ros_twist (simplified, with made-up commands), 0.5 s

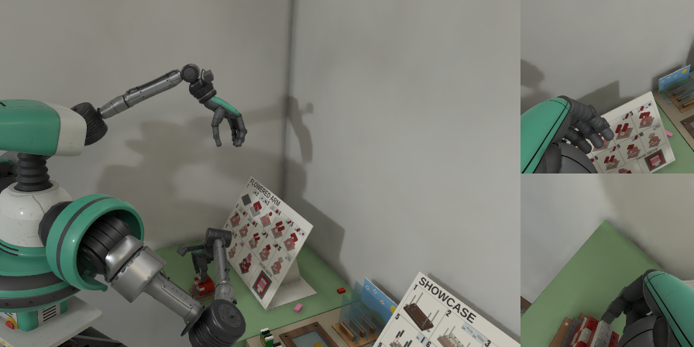R 426 -146 67, 1 3 -100, 49 87 3, 16, tips 14 24 124, 15 66 125, 7 45 63, -10 43 55, -22 42 51. L 509 -198 500, -27 -22 -94, -82 57 10, 45, tips 15 -17 124, 21 -77 125, 4 -77 125, -13 -77 122, -28 -80 109. Base. Camera -427 -862 878, 79 47 -38, 52 -85 3

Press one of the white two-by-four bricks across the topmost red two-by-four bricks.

right_twist: {linear: {x: -0.003, y: -0.006, z: 0.002}, angular: {x: 0.00, y: 0.00, z: 0.00}}
right_gripper: {position: 0.019}
right_thumb: {thumb_x: -0.003, thumb_y: -0.031, thumb_z: 0.006}
right_index: {index_x: -0.004, index_y: 0.026, index_z: 0.007}
right_middle: {middle_x: 0.000, middle_y: 0.000, middle_z: 0.000}
right_ring: {ring_x: 0.000, ring_y: 0.000, ring_z: 0.000}
right_little: {little_x: 0.000, little_y: 0.000, little_z: 0.000}
left_twist: {linear: {x: 0.000, y: 0.000, z: 0.000}, angular: {x: 0.00, y: 0.00, z: 0.00}}
left_gripper: {position: 0.045}
left_thumb: {thumb_x: 0.000, thumb_y: 0.000, thumb_z: 0.000}
left_index: {index_x: 0.000, index_y: 0.000, index_z: 0.000}
left_middle: {middle_x: 0.000, middle_y: 0.000, middle_z: 0.000}
left_ring: {ring_x: 0.000, ring_y: 0.000, ring_z: 0.000}
left_little: {little_x: 0.000, little_y: 0.000, little_z: 0.000}
cmd_vel: {linear: {x: 0.000, y: 0.000}, angular: {z: 0.000}}
